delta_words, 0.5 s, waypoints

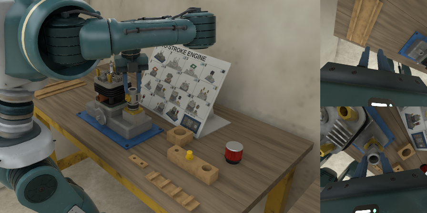R -99 431 962, 0 100 0, 97 0 23, 33. L -482 357 1319, 1 100 0, 83 -1 -56, 22. Base. Camera 619, 0 46 89, 100 0 0

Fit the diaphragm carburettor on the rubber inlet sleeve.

R down 4 ccw 1 close 33 L right 0
